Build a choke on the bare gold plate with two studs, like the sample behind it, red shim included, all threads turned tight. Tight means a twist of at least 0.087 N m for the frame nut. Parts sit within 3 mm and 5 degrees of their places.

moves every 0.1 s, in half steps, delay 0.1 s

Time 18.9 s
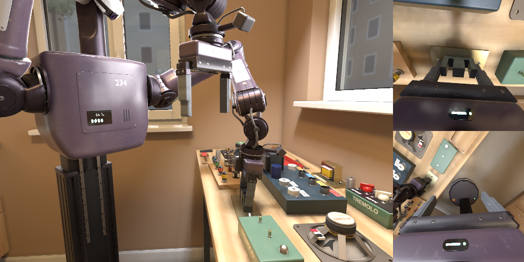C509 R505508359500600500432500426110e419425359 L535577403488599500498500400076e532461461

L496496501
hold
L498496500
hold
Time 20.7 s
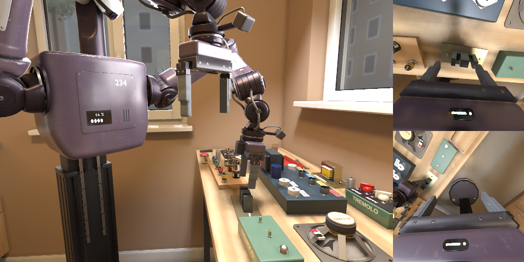C509 R505508359500600500432500426110e419426359 L538562412489599500512501401087e525458480

L516464603504458499500
L514470595506458499500
L514476585506460499500e462520559
L512480579506460500500e452474537
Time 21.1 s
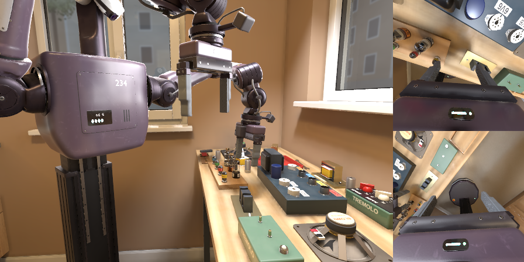C509 R505508359500600500432500426110e419426359 L542554433490599498542503409087e516467500

L513478583506458500500e440440522
L515476597506452499500e424420511
L518472611506444499500e423434514
L520472617506440499500e434464517
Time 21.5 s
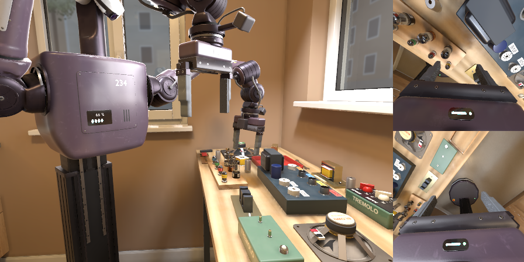C509 R505508358500600500432500426110e419425358 L546549453491600499571506429087e500453505

L520476617506440499500e448480515
L520482619506440500500
L520486617504442501500
L520496617504442499500
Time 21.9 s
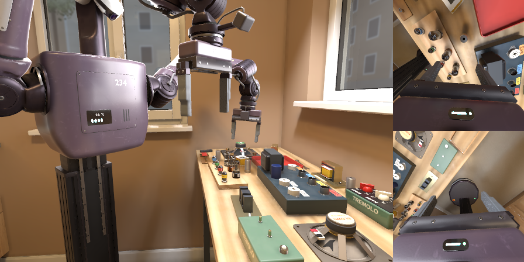C509 R505508359500600500432500426110e420426359 L550545479491600498595508469087e489449508

L519510615506444499500
L518532609506448500500
L517556597504452499500
L512582571504458499500
